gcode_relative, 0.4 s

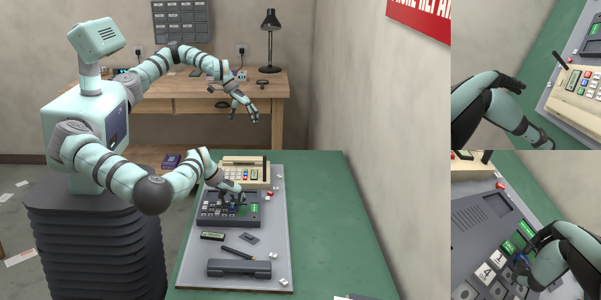R 477 -90 49, 0 0 -100, 100 9 0, 5, tips 15 26 90, 15 49 92, 5 38 53. L 492 253 216, 0 0 -100, -91 42 0, 81, tips 13 10 103, 18 -89 104, 3 -90 105. Base. Camera 577 -1141 756, -10 90 -43, 99 10 -3

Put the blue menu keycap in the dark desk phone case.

T1 G91 G1 X0.1 Y0.7 Z-2.6 A0.0 B0.0 C0.0 S0.0
